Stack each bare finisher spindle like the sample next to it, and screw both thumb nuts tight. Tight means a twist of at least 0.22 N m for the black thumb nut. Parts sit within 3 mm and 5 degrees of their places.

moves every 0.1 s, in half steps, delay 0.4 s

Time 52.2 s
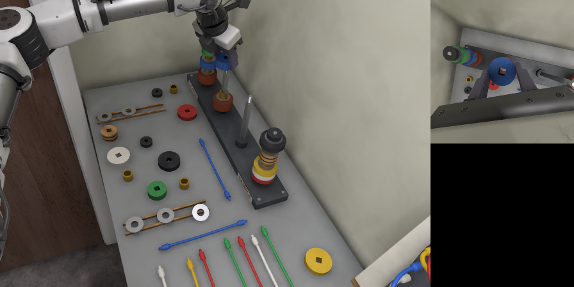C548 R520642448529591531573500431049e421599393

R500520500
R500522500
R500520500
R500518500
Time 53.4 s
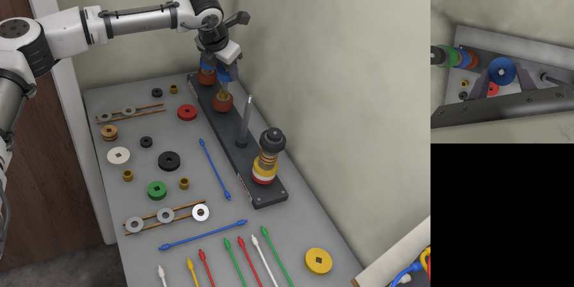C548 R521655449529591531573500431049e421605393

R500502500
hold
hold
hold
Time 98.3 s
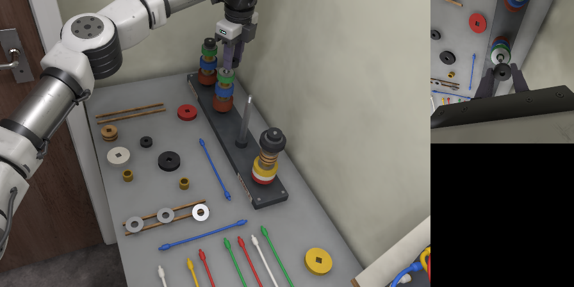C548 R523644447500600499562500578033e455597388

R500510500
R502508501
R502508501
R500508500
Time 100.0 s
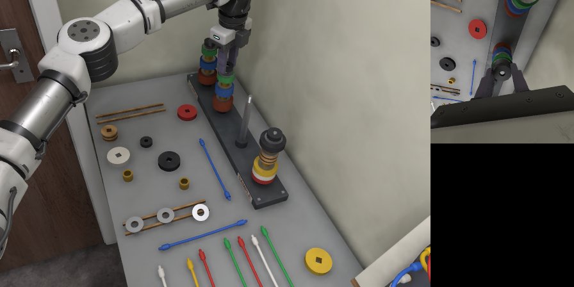C548 R520649449500600500567500575033e453600389

R500504500502612501500
R500504500500610500500
R500504500500604500500e497504501
R497504501502566501500
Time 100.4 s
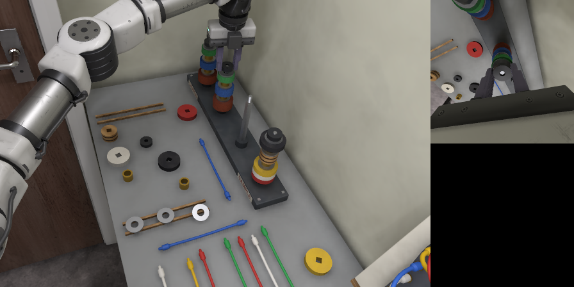C548 R520649449500600500600500510033e453599389

R497504501500526500500
hold
hold
R497504501499500502511
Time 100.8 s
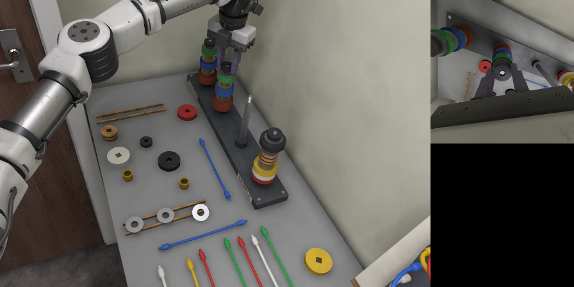C548 R521649449500600500579500439033e453600389

hold
hold
R500504500
R501500498500492500500
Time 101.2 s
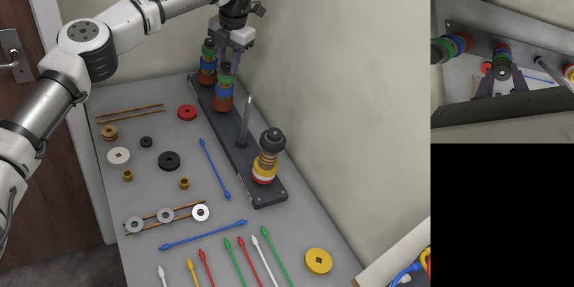C548 R521649449500600500576500435033e453600389

R501500498500454500500
R500498500500412500500e499494497
R500500500500390500500
R500498500501386498500
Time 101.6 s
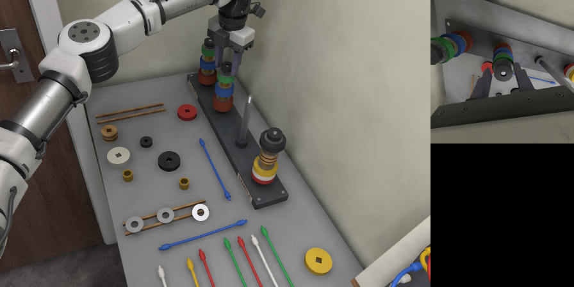C548 R520650449499600500576500435044e453600389

R500500500499388497500e497494501
R499500502498388499500
R500498500498386499500
R501500498500386500500
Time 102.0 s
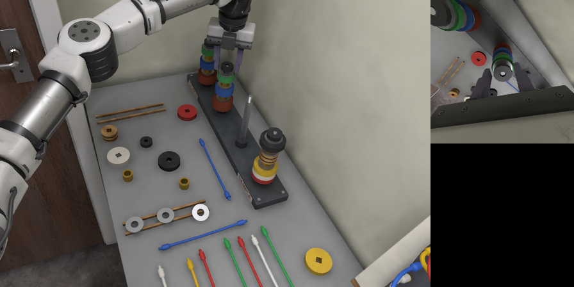C548 R520650449499600500600501493044e453600389

R500500500500386500500e500494500
R500498500498386499500
R500498500498386499500
R500500500498388499500e500498500
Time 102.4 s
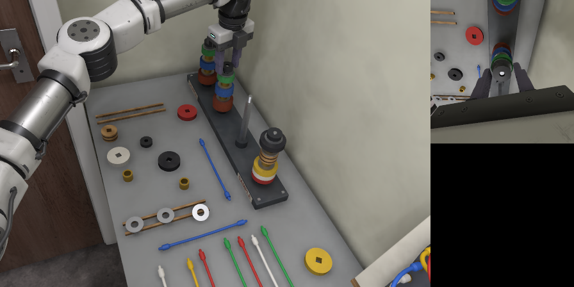C548 R520650449500600500573500569044e453599389

R500500500500388500500
R500500500500386500500e498494499
R500500500498386499500
R500500500498386499500e501494498
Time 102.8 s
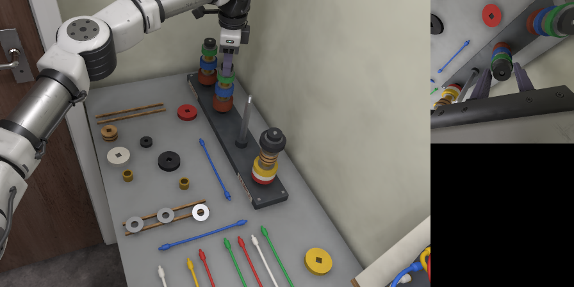C548 R520650449500600500498500600044e453599389

R500500500498388499500
R500498500500388500500
R500500500500386500500e501492498
R500500500500386500500
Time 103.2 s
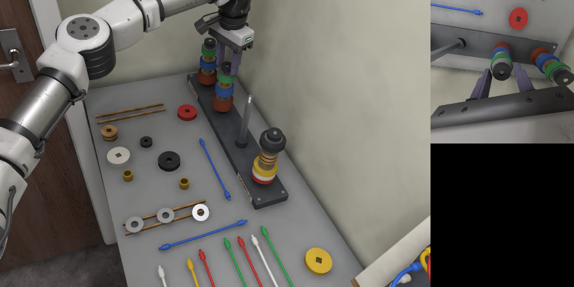C548 R520650449500600500425500566044e453598389

R500498500499386497500
R500500500499386497500e500494500
R500500500498386499500
R502498501500388500500
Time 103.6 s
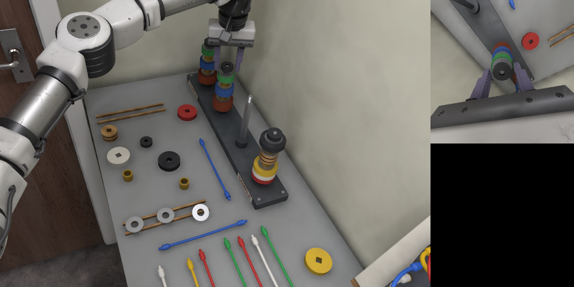C548 R520650449500600501401500489044e453597389

R500500500500388500500e503496499
R500500500498386499500
R500500500499386497500e501490498
R500500500501394498500
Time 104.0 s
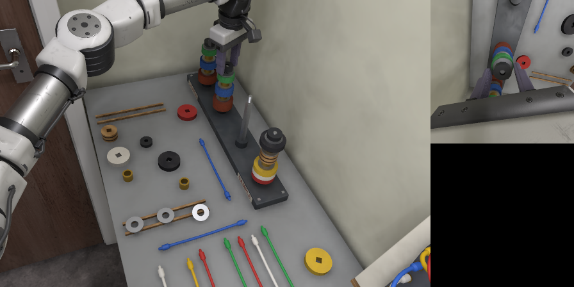C548 R520649449500600500441500419044e453596388

R500498500500434500500
R500500500500474500500
hold
R499500502500500500479
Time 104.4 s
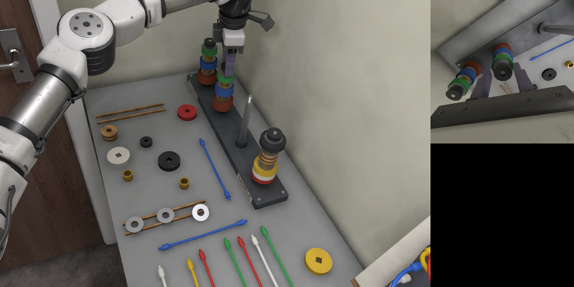C548 R520650449500600500519500402044e454595388

hold
hold
hold
hold
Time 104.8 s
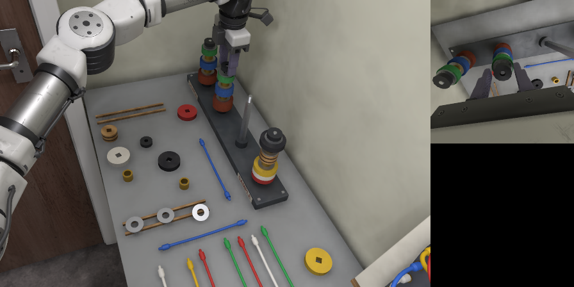C548 R520649449500600501539501408044e453594388

hold
R499500502500508500500
R499500502500546500500
R497500501502588501500
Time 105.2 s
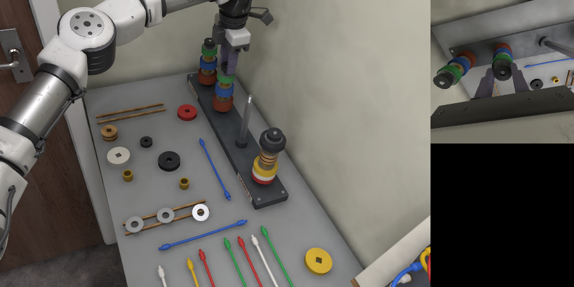C548 R521649449500600500538500408031e454594388

R497500501502610501490e495500502
R499500502502614501500
R499500502502614501500
R498500504502614501500e498500499
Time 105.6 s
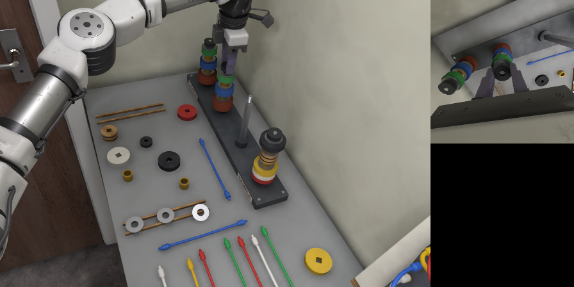C548 R521649448500600500517500402031e454595388

R498500504504614502500
R498500504504616500500
R498500504503616499500
R500500504503614499500e499502502
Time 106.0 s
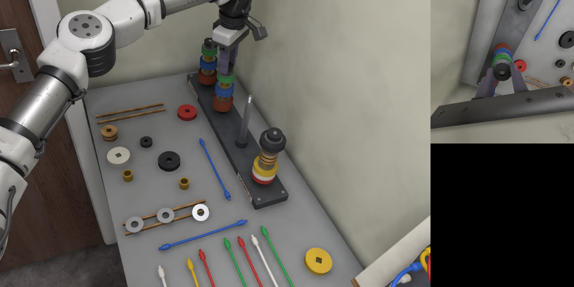C548 R521649448500600499440500420031e453596388

R500500504503614499500
R500500504503614499500
R500500504503614499500e497502501
R500500504503614499500
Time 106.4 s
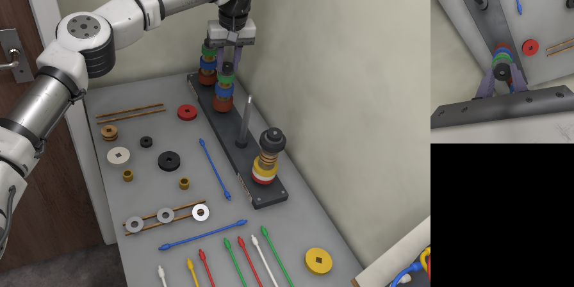C548 R520649448500600499400500492031e453597389

R502500505503614499500
R503500503503614499500e498502499
R503500503503616499500
R503500503503616499500
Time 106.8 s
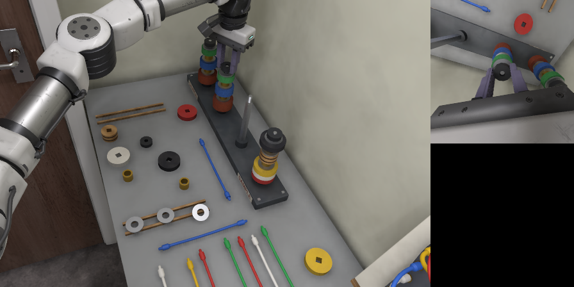C548 R520649448500600499426501568031e453598389

R503500503503614497500e495500502
R503500503503614497500
R502500501503614499500
R502500501503614499500e493500501
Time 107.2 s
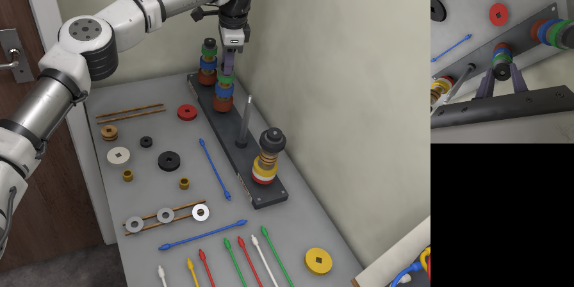C548 R520649448499600499501501600031e454599389

R502500501503614499500
R502502501503614499500
R502502501501614498500e493504501
R500502500501614498500
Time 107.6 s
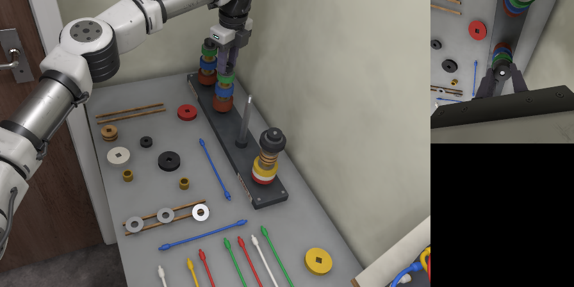C548 R520649449499600499574501567031e454599389

R500502500501614498500
R500502500501606498500e493498501
R500500500501568498500
R500500500500526500500
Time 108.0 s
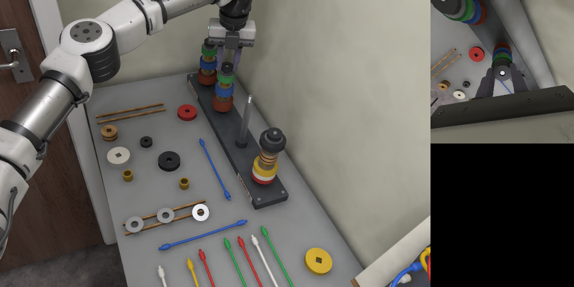C548 R520650449499600500600501490031e454600389

hold
hold
R498500499500500500513
hold
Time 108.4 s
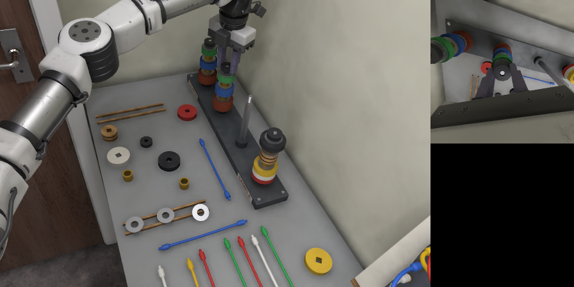C548 R521650449500600500576500435031e454600389

hold
hold
R500500500500492500500
R502500501500454500500
R502500501500412500500
